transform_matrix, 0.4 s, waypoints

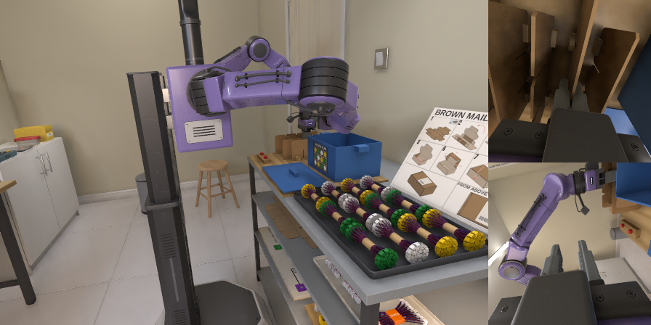R 472 -1 263, 1 100 0, 0 0 -100, 26. L 556 264 76, 0 0 -100, -1 -100 0, 7. Base. Camera -6 -997 407, 18 94 -29, 97 -21 -7
right matrix: 1.000 0.003 0.011 0.472 -0.011 -0.003 1.000 -0.001 0.003 -1.000 -0.003 0.263; gripper: 0.026
left matrix: 1.000 -0.010 -0.001 0.556 -0.010 -1.000 0.003 0.264 -0.001 -0.003 -1.000 0.076; gripper: 0.007
base: 0.000 0.000 0.000

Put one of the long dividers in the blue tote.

left matrix: 1.000 -0.009 -0.001 0.556 -0.009 -1.000 0.002 0.264 -0.001 -0.002 -1.000 0.099; gripper: 0.000
base: 0.000 0.000 -0.001
